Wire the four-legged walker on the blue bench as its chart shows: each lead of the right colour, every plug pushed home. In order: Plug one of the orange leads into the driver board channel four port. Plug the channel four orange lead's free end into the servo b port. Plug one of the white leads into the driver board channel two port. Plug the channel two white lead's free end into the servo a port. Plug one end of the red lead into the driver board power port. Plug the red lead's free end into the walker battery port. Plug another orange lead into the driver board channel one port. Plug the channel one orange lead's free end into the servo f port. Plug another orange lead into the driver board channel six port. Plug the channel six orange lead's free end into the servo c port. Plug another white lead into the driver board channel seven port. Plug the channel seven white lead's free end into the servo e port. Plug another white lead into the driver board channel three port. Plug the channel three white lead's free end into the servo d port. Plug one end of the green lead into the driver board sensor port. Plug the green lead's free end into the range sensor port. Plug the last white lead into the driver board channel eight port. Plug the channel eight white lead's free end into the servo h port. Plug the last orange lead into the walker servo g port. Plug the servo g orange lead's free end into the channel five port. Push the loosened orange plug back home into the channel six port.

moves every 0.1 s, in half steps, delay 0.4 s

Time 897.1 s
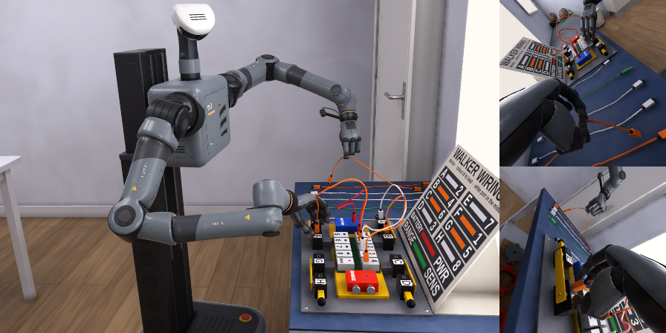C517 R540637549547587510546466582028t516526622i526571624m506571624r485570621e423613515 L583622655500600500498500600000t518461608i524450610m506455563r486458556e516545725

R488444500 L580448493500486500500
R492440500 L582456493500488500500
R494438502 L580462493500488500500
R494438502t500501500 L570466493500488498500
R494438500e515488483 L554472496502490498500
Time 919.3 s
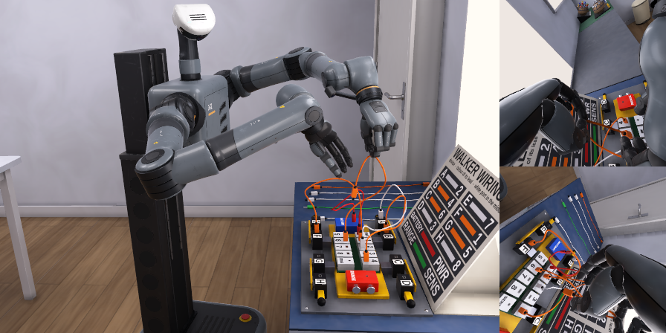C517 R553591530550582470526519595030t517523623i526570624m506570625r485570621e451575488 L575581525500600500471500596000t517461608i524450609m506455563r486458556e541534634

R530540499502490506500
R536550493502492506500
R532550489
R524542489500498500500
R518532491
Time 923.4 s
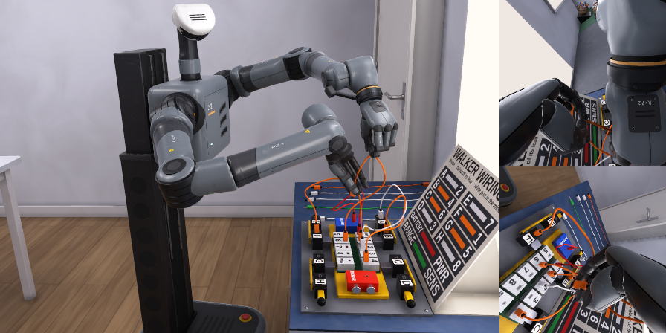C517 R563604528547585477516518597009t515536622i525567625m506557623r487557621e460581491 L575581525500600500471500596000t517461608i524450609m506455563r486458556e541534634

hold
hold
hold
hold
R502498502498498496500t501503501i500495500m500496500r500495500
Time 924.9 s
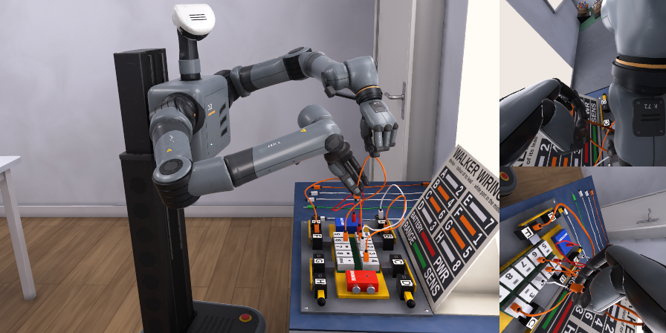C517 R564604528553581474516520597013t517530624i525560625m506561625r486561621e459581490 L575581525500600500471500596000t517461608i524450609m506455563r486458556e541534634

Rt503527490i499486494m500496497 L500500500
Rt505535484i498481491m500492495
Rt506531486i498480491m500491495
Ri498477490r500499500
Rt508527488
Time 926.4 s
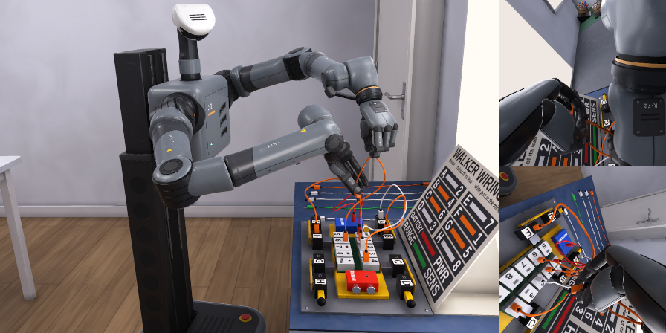C517 R563604528553581474516520597004t513536623i524558626m506556624r487550621e459581490 L575582525500600500471500596000t517461608i524450609m506455563r486458556e541534634

Rt503488500r499515500
Rt502493501i501506500r499511500
hold
hold
Rt501501500i500499500
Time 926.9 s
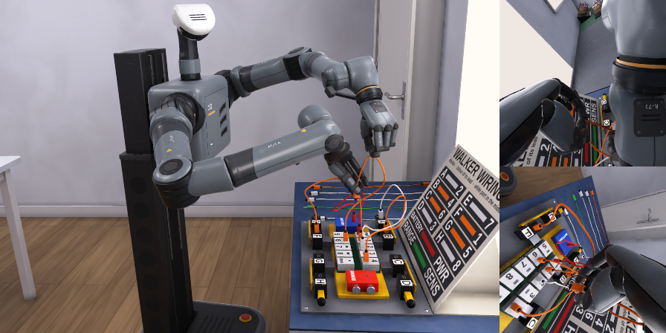C517 R563604528553581474516520597018t514530623i525565625m506564624r486560621e459581490 L575581525500600500471500596000t517461608i524450609m506455563r486458556e541534634

hold
hold
hold
R500502500496494498500t500505500i499494500m500496501r500495500
R502504502492488496500
R502504502492488496500t500505500i499494500m500495500r500494500
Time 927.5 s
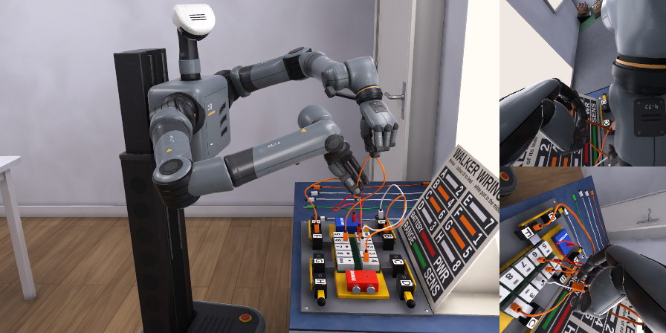C517 R563604528553581474516520597031t517523624i526571625m506571624r485571621e459581490 L575582525500600500471500596000t517461608i524450609m506455563r486458556e541534634

R502502500494490496500t500504500i499494500m500494500r500494500
R500500500496494498500t500504500i499494500m500494500r500494500
Rt500504500i499494500m500495500r501494500
Rt500504500i499493500m500494500r501494500
Rt500505500i499493500m500494500r501494500
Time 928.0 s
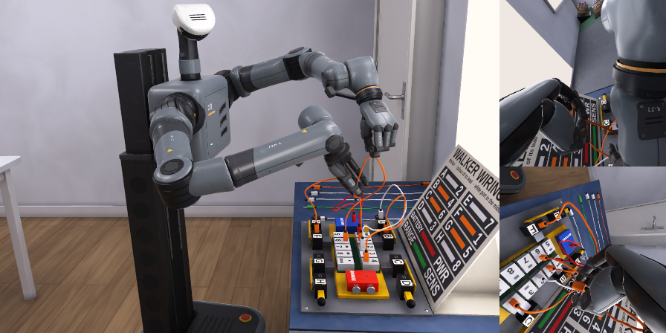C517 R564604528557578474509525596021t517528624i525564625m506566625r486565621e459581490 L575582525500600500471500596000t517461608i524450609m506455563r486458556e541534634

Rt500500499i500498499m500494500r501494500
R500500500m500494500
Rt501509498i499492498m500498499r501494499
Rt502521494i499486496m500496497
Rt504531488i498480492m500494495
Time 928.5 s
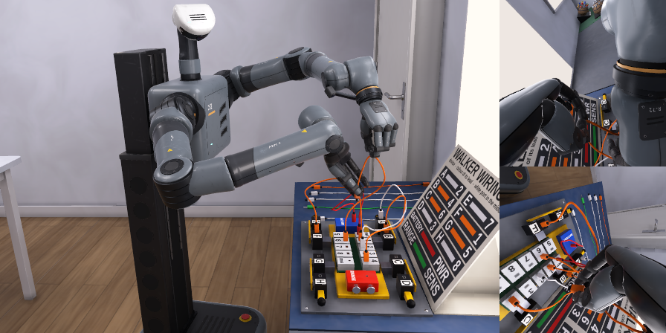C517 R564604528558578474508526596008t516532624i524557626m506557625r487555621e459581490 L575582525500600500471500596000t517461608i524450609m506455563r486458556e541534634

Rt505532486i498478490m500492495r500499500
Ri498477489r500499500
Rt508529487
Ri498476489m500493497
Rt509529487
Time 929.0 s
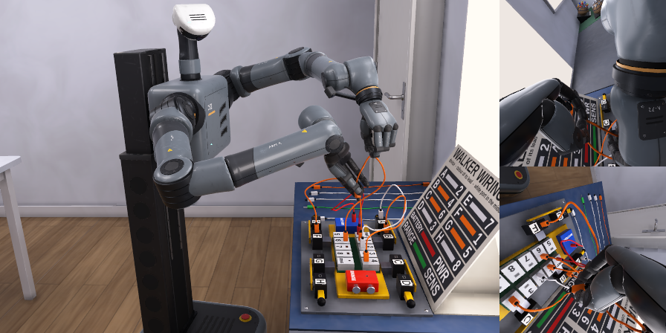C517 R564604528558578474508526596002t514536623i524556626m506553623r487549620e459581490 L575582525500600500471500596000t517461608i524450609m506455563r486458556e541534634

hold
hold
hold
Lt502488493
Rt510529487m500494497
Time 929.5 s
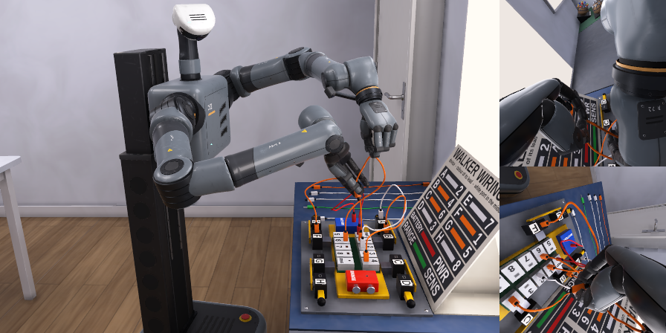C517 R564604528558578474508526596001t513537623i524556626m506552623r487548621e459581490 L575582525500600500471500596000t517461608i524450609m506455563r486458556e541534634

hold
hold
hold
hold
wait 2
Rt510529487i498475488m500496498
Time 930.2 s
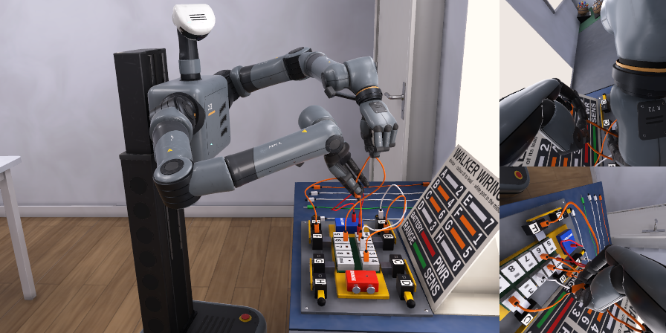C517 R564604528558578474508526596001t514537623i524556626m506551623r487548621e459581490 L575582525500600500471500596000t517461608i524451609m506455563r486458556e541534634

hold
hold
hold
hold
hold
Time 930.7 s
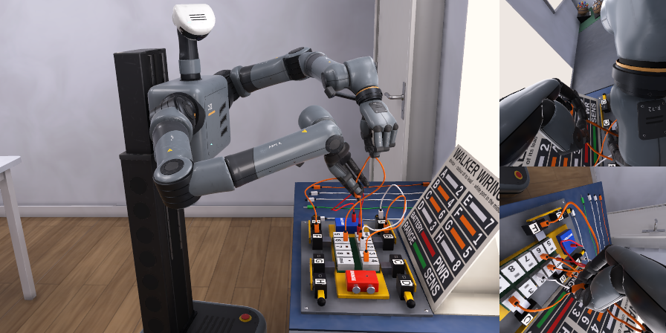C517 R564604528558578474508526596001t515536623i524556626m506551623r487548621e459581490 L575582525500600500471500596000t517461608i524451609m506455563r486458556e541534634

hold
hold
hold
hold
Rt509530486i498474487m500498498
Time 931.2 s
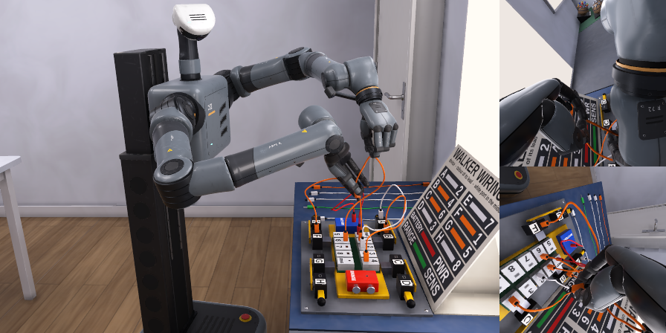C517 R564604528558578474508526596001t516536623i524556626m506551623r487548621e459581490 L575582525500600500471500596000t517461608i524451609m506455563r486458556e541534634

hold
hold
hold
hold
hold
hold
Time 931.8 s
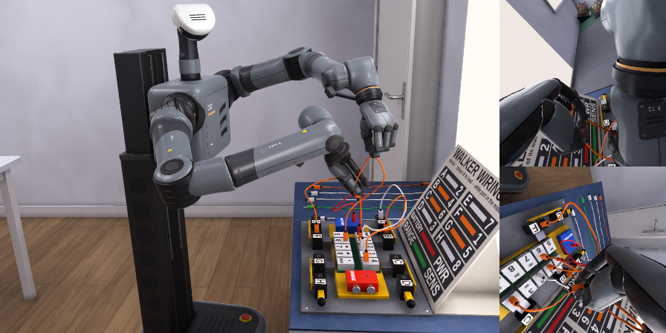C517 R564604528558578474508526596001t516536623i524557626m506551623r487548621e459581490 L575582525500600500471500596000t517461608i524451609m506455563r486458556e541534634

Ri498473487m500498500
hold
hold
hold
hold
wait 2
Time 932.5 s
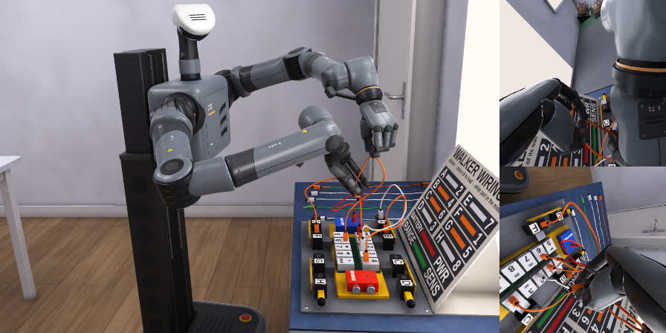C517 R564604528558578474508526596001t516537623i524557626m506552624r487548621e459581490 L575582525500600500471500596000t517461608i524451609m506455563r486458556e541534634

hold
hold
hold
hold
hold
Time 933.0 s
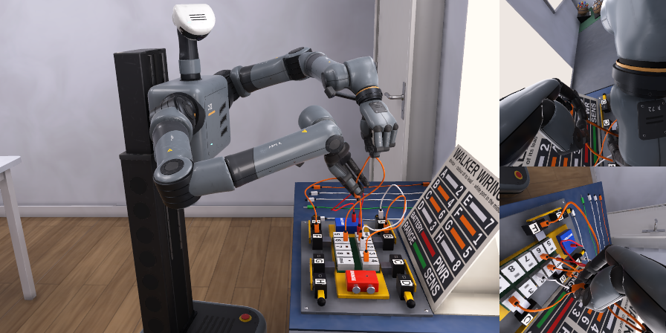C517 R564604528558578474508526596001t516537623i524557626m506551624r487548621e459581490 L575582525500600500471500596000t517461608i524451609m506455563r486458556e541534634

hold
hold
hold
Rt510529487i498472486
hold
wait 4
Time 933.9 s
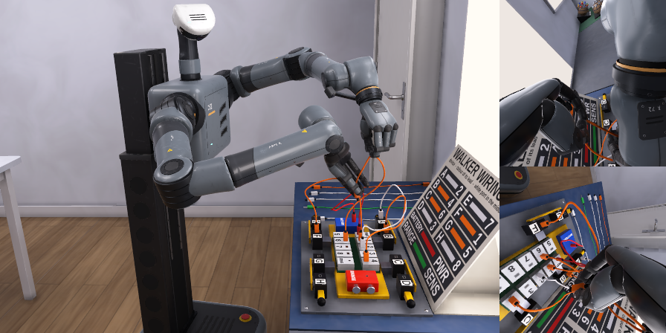C517 R564604528558578474508526596001t516536623i524557626m506551624r487548621e459581490 L575582525500600500471500596000t517462608i524451609m506455563r486458556e541534634

hold
Rm500500499
hold
hold
hold
hold
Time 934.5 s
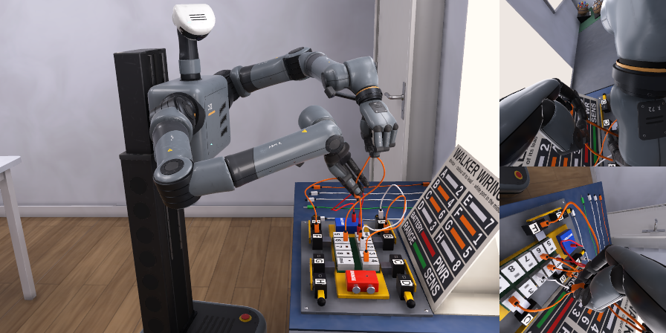C517 R564604528558578474508526596001t517536623i524557626m506551624r487548621e459581490 L575582525500600500471500596000t517462608i524451609m506455563r486458556e541534634

hold
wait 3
Rt508529487i498471486m500500501
hold
hold
hold
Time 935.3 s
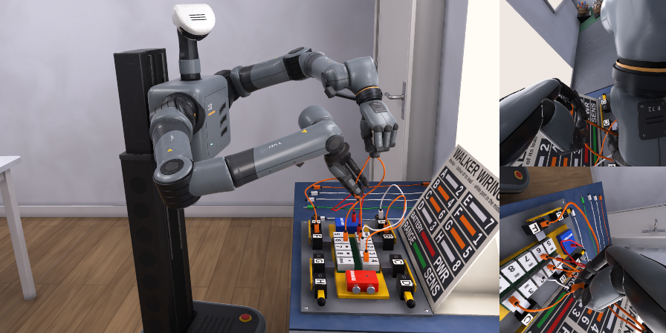C517 R564604528558578474508526596001t517536623i524557626m506551623r487548621e459581490 L575582525500600500471500596000t517462608i524451609m506455563r486458556e541534634

hold
hold
hold
hold
hold
hold
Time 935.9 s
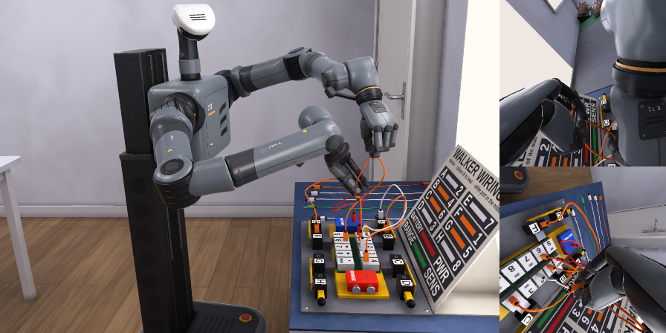C517 R564604528558578474508526596001t517537623i524557626m506552624r487548621e459581490 L575582525500600500471500596000t517462609i524451609m506455563r486458556e541534634

hold
hold
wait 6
Rt507528487i498470484
hold
hold
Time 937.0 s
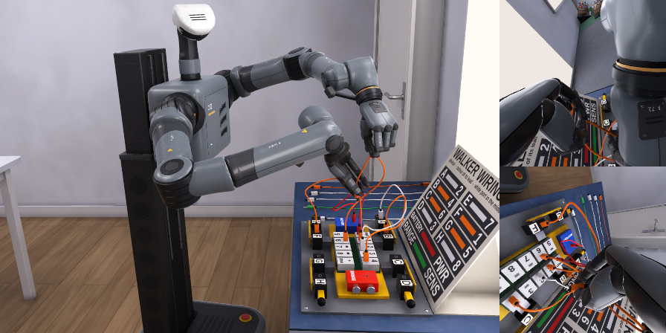C517 R564604528558578474508526596001t517537623i524557626m506552624r487548621e459581490 L575582525500600500471500596000t517462609i524451609m506455563r486458556e541534634

hold
hold
hold
hold
hold
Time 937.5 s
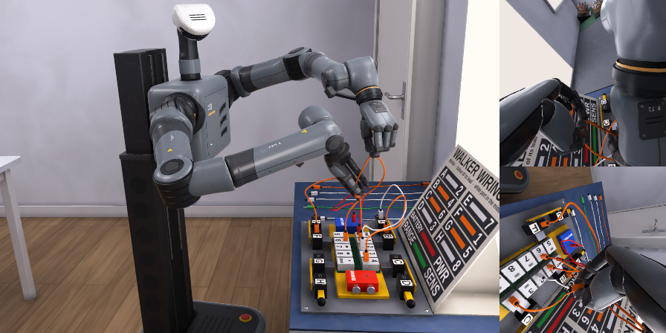C517 R564604528558578474508526596001t516536623i524556626m506552624r487548621e459581490 L575582525500600500471500596000t517462609i524451609m506455563r486458556e541534634

hold
hold
hold
hold
hold
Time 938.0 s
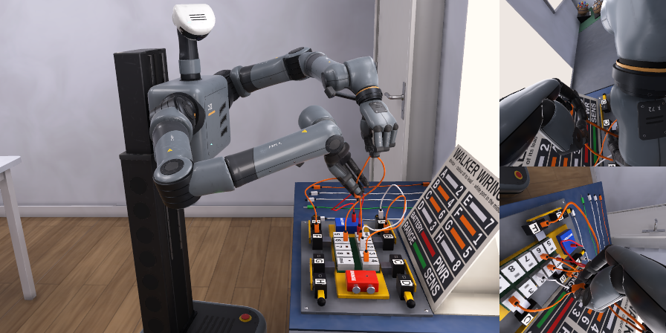C517 R564604528558578474508526596001t516536623i524556626m506552624r487548621e459581490 L575582525500600500471500596000t517462609i524451609m506455563r486458556e541534634

hold
hold
hold
hold
hold
hold
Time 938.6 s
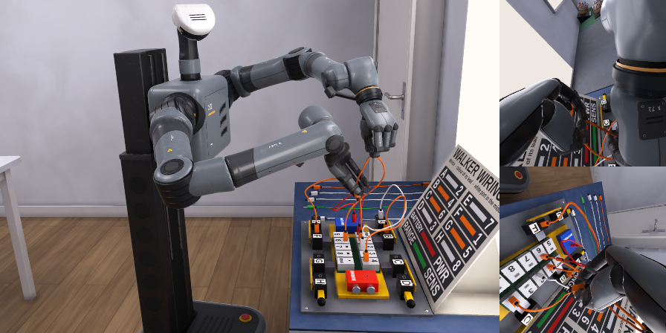C517 R564604528558578474508526596001t516536623i524556626m506552624r487548621e459581490 L575582525500600500471500596000t517462609i524451609m506455563r486458556e541534634

Rt510528488m500499499
hold
hold
hold
hold
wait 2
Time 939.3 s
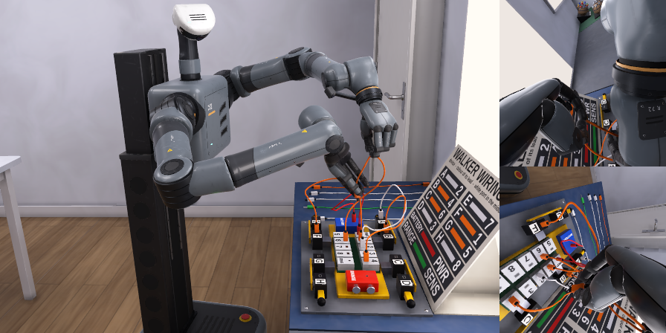C517 R564604528558578474508526596002t516536623i524556626m506552624r487548621e459581490 L575582525500600500471500596000t516462609i524451609m506455563r486458556e541534634

hold
hold
hold
hold
Rt508529487m500501501
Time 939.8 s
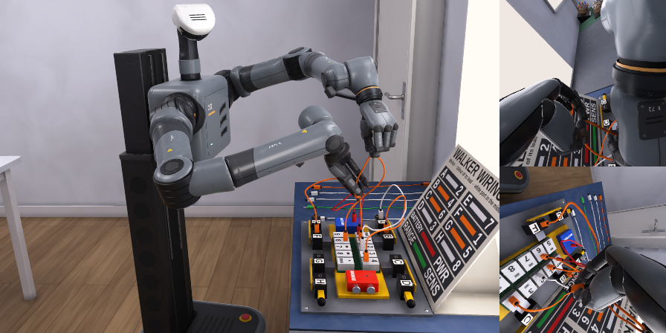C517 R564604528558578474508526596002t517536623i524556626m506552624r487548621e459581490 L575582525500600500471500596000t516462609i524451609m506455563r486458556e541534634

hold
hold
Rm500499499
hold
hold
hold
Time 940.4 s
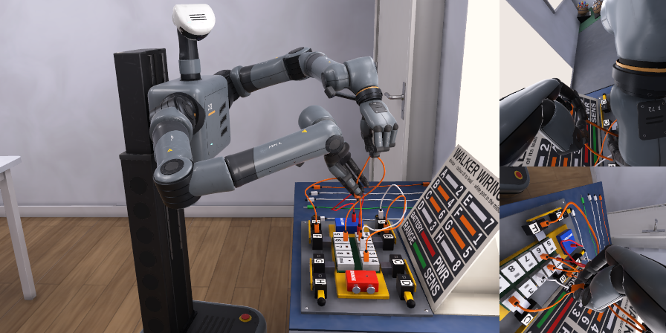C517 R564604528558578474508526596002t517536623i524556626m506553625r487548621e459581490 L575582525500600500471500596000t516462609i524451609m506455563r486458556e541534634

hold
hold
hold
hold
hold
